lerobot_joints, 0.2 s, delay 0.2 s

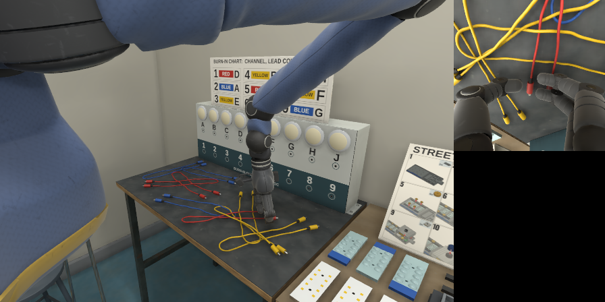R joints 104 48 -138 118 -57 -14 132, 612 -372 20, 4 -12 -99, 93 37 -1, 24, tips 0 -24 158, 15 23 160, -15 23 160. Torso joints 771. Base. Camera -148 -495 511, 89 31 -33, 32 -95 -1
{"j1.pos": 103.7, "j2.pos": 47.8, "j3.pos": -138.1, "j4.pos": 117.7, "j5.pos": -57.2, "j6.pos": -13.5, "j7.pos": 132.3, "grip.pos": 16, "thumb_x.pos": 0.0, "thumb_y.pos": -23.7, "thumb_z.pos": 158.3, "index_x.pos": 15.2, "index_y.pos": 22.7, "index_z.pos": 160.1, "middle_x.pos": -15.2, "middle_y.pos": 22.7, "middle_z.pos": 160.1, "t1.pos": 770.9, "forward.pos": 0.0, "left.pos": 0.0, "turn_left.pos": 0.0}

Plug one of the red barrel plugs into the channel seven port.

{"j1.pos": 99.9, "j2.pos": 50.2, "j3.pos": -133.9, "j4.pos": 117.7, "j5.pos": -59.3, "j6.pos": -15.7, "j7.pos": 130.6, "grip.pos": 12, "thumb_x.pos": 0.0, "thumb_y.pos": -22.0, "thumb_z.pos": 158.3, "index_x.pos": 15.2, "index_y.pos": 19.5, "index_z.pos": 160.1, "middle_x.pos": -15.2, "middle_y.pos": 18.6, "middle_z.pos": 160.1, "t1.pos": 771.4, "forward.pos": 0.0, "left.pos": 0.1, "turn_left.pos": 0.0}
